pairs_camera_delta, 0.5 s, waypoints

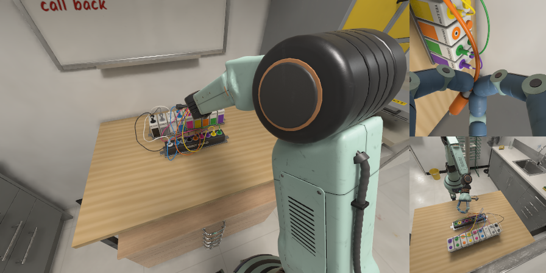R -12 -155 727, 2 -22 97, 39 -90 -21, 2, tips 0 -13 133, 2 2 133, -9 5 132. Base. Camera 647, 0 -72 -70

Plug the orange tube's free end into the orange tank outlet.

position x=+21 y=-69 z=+73 rotation rx=+9.1 ry=+6.9 rz=+38.2 grip=-2 thumb thumb_x=+0 thumb_y=+1 thumb_z=+0 index index_x=+0 index_y=-1 index_z=+0 middle middle_x=+4 middle_y=-2 middle_z=+1 | base forward=+0 left=+0 turn_left=+0.0
